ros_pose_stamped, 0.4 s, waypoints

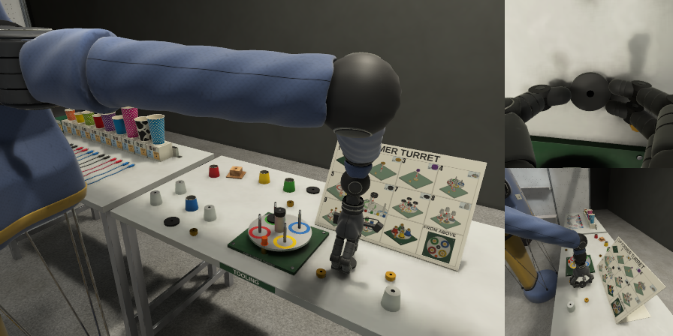R 623 -669 16, 0 0 -100, -100 -7 0, 47, tips 0 -35 160, 15 35 162, -15 34 162. Base. Camera -248 -944 710, 75 53 -40, 57 -82 -2
pose: {position: {x: 0.6225, y: -0.6692, z: 0.0156}, orientation: {x: -0.732, y: 0.682, z: -0.001, w: 0.000}}
gripper: {position: 0.0467}
thumb: {thumb_x: 0.0000, thumb_y: -0.0347, thumb_z: 0.1598}
index: {index_x: 0.0152, index_y: 0.0349, index_z: 0.1624}
middle: {middle_x: -0.0152, middle_y: 0.0341, middle_z: 0.1625}
base: {forward: 0.0000, left: 0.0000, turn_left: 0.000}

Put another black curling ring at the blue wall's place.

pose: {position: {x: 0.6506, y: -0.5590, z: 0.1078}, orientation: {x: -0.811, y: 0.585, z: 0.000, w: -0.001}}
gripper: {position: 0.0438}
thumb: {thumb_x: 0.0000, thumb_y: -0.0331, thumb_z: 0.1592}
index: {index_x: 0.0152, index_y: 0.0331, index_z: 0.1618}
middle: {middle_x: -0.0152, middle_y: 0.0334, middle_z: 0.1622}
